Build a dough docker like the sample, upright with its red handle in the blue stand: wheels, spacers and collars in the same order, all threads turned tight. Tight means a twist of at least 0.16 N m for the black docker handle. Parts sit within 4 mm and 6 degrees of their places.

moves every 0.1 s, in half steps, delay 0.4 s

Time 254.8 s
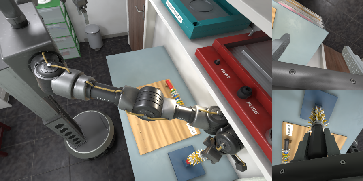C557 R579678280500600500431500428028e513623312 L421637469500600500447500585110e372543505

hold
R501500498
Re497514496
Re497524494
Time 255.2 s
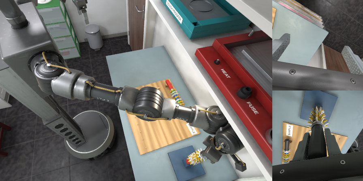C557 R579679280500600500431500428038e513624312 L421637469500600500447500585110e372543505

Re495526497
R500500500500478500500e494528494
R500500500500438500500
R498500499500408500500
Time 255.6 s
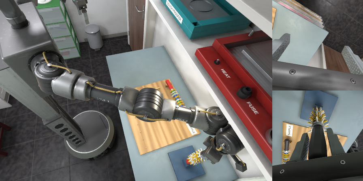C557 R579679280500600500431500428038e513625312 L421637469500600500447500585110e372543505

R498500499500398500500
R500498500500396500500
R500498500500394500500
R500500500500394500500
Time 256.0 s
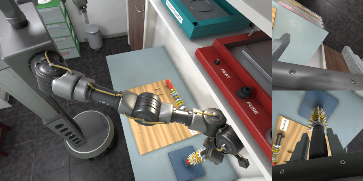C557 R579679280500600500454500411038e512631311 L422637469500600500447500585110e372543505

R498500499500396500500
R500500500500396500500
R500500500500396500500
R499500502500396500500
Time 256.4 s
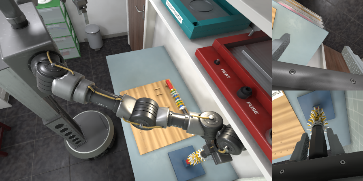C557 R579679280500600500527500404038e510637308 L421637469500600500447500585110e372543505

R497500501500396500500
R500500500500396500500
R500498500500396500500
R500498500500396500500
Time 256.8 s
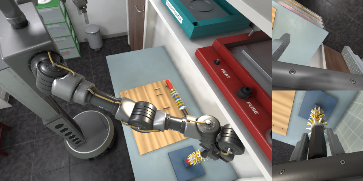C557 R579679280500600499590500457038e508642306 L421637469500600500447500585110e372543505

R500500500500396500500
R500500500500396500500e502480488
R498498499500398500500
R498498499500396500500
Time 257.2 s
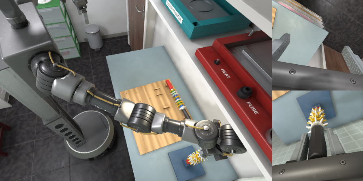C557 R579679280500600499598500522038e508642306 L421637469500600500447500585110e372543505

R499500502500396500500
R499500502500420500500e502464483
R500498500500460500500
R500498500500488500500
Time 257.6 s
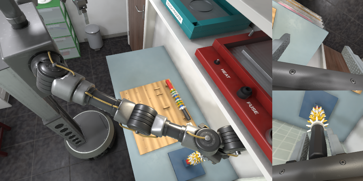C557 R579679280501600499557500582038e508640304 L421637469500600500447500585110e372543505

hold
R499500502500502500462
hold
hold
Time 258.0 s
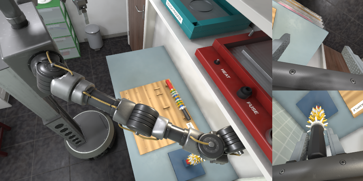C557 R579679280501600500513500599038e508633301 L421637469500600500447500585110e372543505

hold
hold
hold
hold
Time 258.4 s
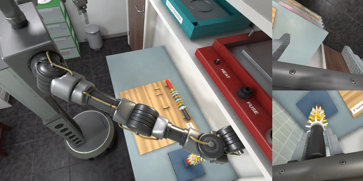C557 R579679280501600500514500599028e508634301 L421637469500600500447500585110e372543505

hold
R500500500500544500500
R500500500502590501500
R500500500500612500500
R499500502500614500500
R499500502500616500500
R499500502500614500500
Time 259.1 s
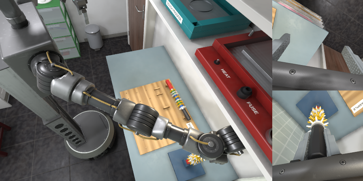C557 R579679280501600500524500597028e508635301 L421637469500600500447500585110e372543505

R500500500501612498500
R500500500501612498500
R500500500501612498500
R500500500501614498500
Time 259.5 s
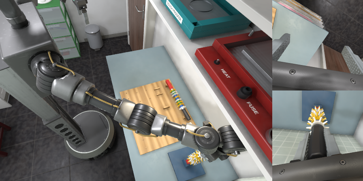C557 R579679280500600499592500539028e508642305 L422637469500600500447500585110e372543505

R500500500501614498500
R500500500501608498500
R500500500501588498500
R500500500500562500500
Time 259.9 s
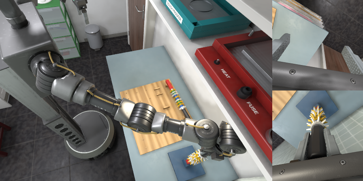C557 R579679280500600499595500469028e508642306 L421637469500600500447500585110e372543505

R502500501500550500500e504492502
R500500500500548500500
R500500500500546500500
R500500500500546500500
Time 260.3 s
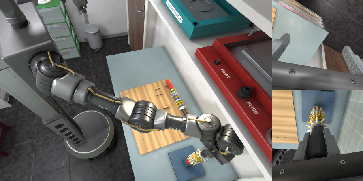C557 R579679280500600500549500413028e509640307 L421637469500600500447500585110e372543505

R500500500500548500500
R500500500500548500500
R500500500500548500500
R500500500500546500500
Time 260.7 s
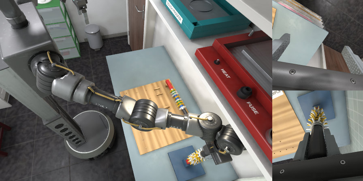C557 R579679280500600500515500401028e510638308 L421637469500600500447500585110e372543505

R500500500500484500500
hold
hold
hold
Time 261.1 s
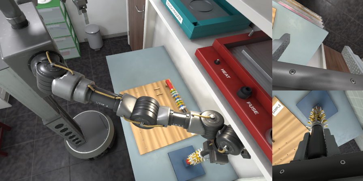C557 R579679280500600500478500403028e511634309 L421637469500600500447500585110e372543505

hold
R500500500500498500516
hold
hold
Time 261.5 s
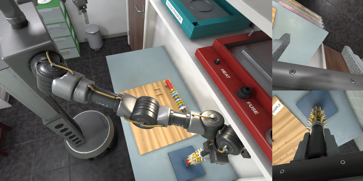C557 R579679280500600500487500401028e511635309 L421637469500600500447500585110e372543505

hold
R494498499500500496520
R484498496502500483500
R474498497505500473500e457604470
R472498501508498468500e444620477
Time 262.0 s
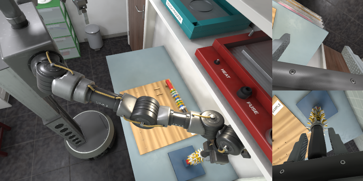C557 R579679280500600500488500401044e511635309 L421637469500600500447500585110e372543505

R466496495507498465500e442618494
R460496490506500464500e447600505
R457498491505502466500e453582511
R458500493506502467500
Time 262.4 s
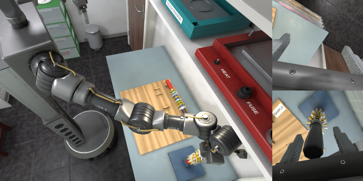C557 R576678280513599502488503401064e503653305 L422637470500600500447500585110e372543505

R452502492506500467500
R444502490506500467500
R439504490505500469500
R446504491505500473500
